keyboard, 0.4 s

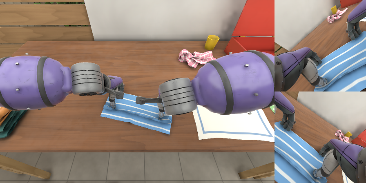R 92 413 282, 0 100 0, 19 0 98, 54, tips 15 13 124, 21 82 126, 4 81 125, -12 82 122. L -81 413 324, 0 100 0, -26 0 -97, 53, tips 15 -12 124, 21 -80 125, 4 -80 125, -13 -82 121. Base. Head 0 49. Camera 429, 0 75 66, 100 0 0

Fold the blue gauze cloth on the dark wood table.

R> a1 s3 q1 z42 thumb 0 -21 -4 index 0 17 -1 middle 0 19 0 ring 0 16 0 L> a1 s6 q1 z43 thumb 1 25 -6 index 0 -19 -2 middle 0 -22 -1 ring 0 -19 0
